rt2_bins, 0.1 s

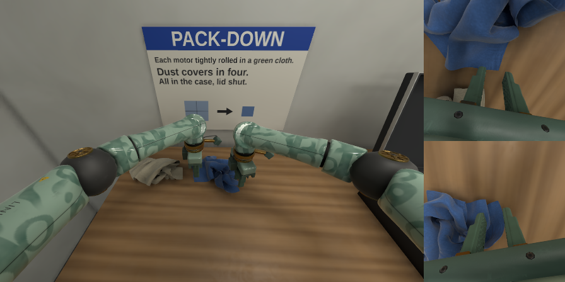R 562 -102 59, 0 0 -100, -97 -24 0, 26. L 610 62 56, 0 1 -100, -100 -8 0, 27. Base. Head 0 37. Camera 173 0 538, 80 0 -60, 0 -100 0

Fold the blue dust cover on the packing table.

0 128 129 127 128 128 115 194 128 128 127 128 128 140 193 128 128 128 128 128
